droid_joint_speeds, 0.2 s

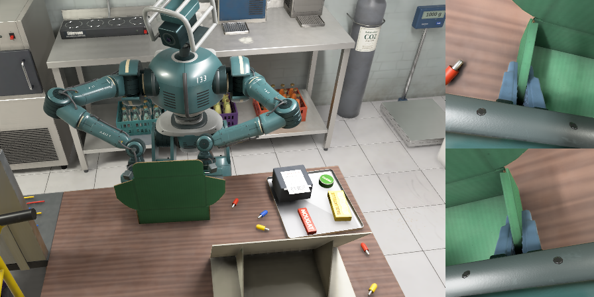R joints 109 42 -125 120 57 -59 89, 485 -171 41, 51 0 -86, 1 -100 0, 8. L joints 97 27 -109 115 -125 75 -82, 478 69 47, 53 1 -85, 1 -100 0, 8. Torso joints 368. Base. Camera 1486 66 1132, -77 4 -64, 6 100 0

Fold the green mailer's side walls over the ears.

[0.00, -0.03, 0.01, 0.00, 0.01, -0.02, 0.01, 1.00, 0.00, 0.03, 0.00, 0.02, -0.01, -0.01, 0.00, 1.00, 0.000, -0.001, -0.006, 0.00]
